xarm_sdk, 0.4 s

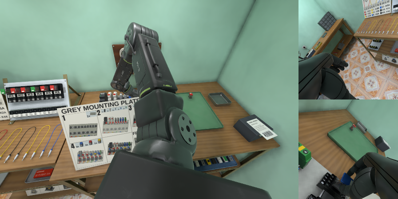R 279 -587 876, -2 0 -100, -93 -37 2, 7, tips 13 26 104, 13 54 105, 5 38 53, -9 36 47, -18 35 43. L 506 258 1161, 0 0 -100, -100 0 0, 81, tips 13 10 103, 18 -89 104, 3 -90 105, -11 -90 102, -24 -88 86. Base. Head -75 43. Camera 74 -79 1407, 19 -71 -68, -97 -26 0
right.set_servo_cartesian([279.2, -586.7, 875.5, 178.9, 0.8, -68.5])
right.set_gripper_position(70)
right.move_thumb(12.8, 26.5, 103.8)
right.move_index(12.7, 54.0, 104.9)
right.move_middle(5.3, 37.5, 52.6)
right.move_ring(-8.5, 35.8, 46.6)
right.move_little(-18.0, 34.9, 42.9)
left.set_servo_cartesian([506.5, 258.2, 1160.7, 179.9, 0.0, -90.0])
left.set_gripper_position(850)
left.move_thumb(12.6, 10.4, 103.3)
left.move_index(17.7, -89.0, 104.3)
left.move_middle(3.4, -89.5, 105.2)
left.move_ring(-10.5, -90.1, 102.1)
left.move_little(-23.7, -87.9, 85.7)
base.move(0.0, 0.0, 0.0)
head.move(-75.0, 43.0)

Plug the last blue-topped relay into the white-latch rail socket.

right.set_servo_cartesian([279.5, -585.9, 860.3, 178.9, 0.9, -68.5])
right.set_gripper_position(0)
right.move_thumb(15.9, 51.1, 93.0)
right.move_index(17.6, 28.2, 93.1)
right.move_middle(5.3, 37.0, 53.3)
right.move_ring(-8.7, 36.1, 46.2)
right.move_little(-17.5, 34.4, 43.4)
left.set_servo_cartesian([506.6, 258.7, 1160.5, 179.9, -0.1, -90.0])
base.move(-0.1, 0.0, 0.0)
